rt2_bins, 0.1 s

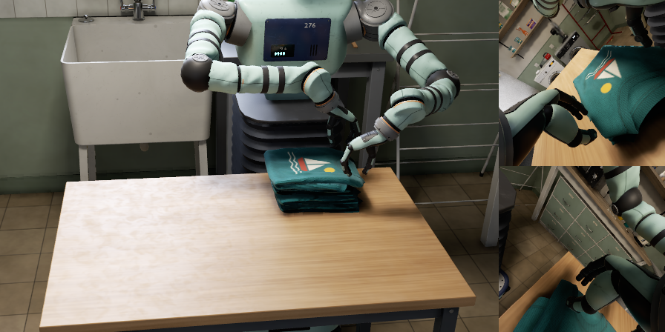R 365 81 114, -1 -4 -100, 0 100 -4, 31, tips 13 18 104, 18 61 105, 3 62 105. L 533 83 113, 1 -4 -100, -1 100 -4, 28, tips 13 -20 104, 18 -60 105, 4 -61 105. Base. Camera 2077 -397 941, -88 12 -46, 13 99 2

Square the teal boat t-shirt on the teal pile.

0 130 130 125 127 128 128 160 128 128 128 128 128 128 128 128 128 125 129 125 127 128 127 163 128 128 128 128 128 128 128 128 128 128 128 128
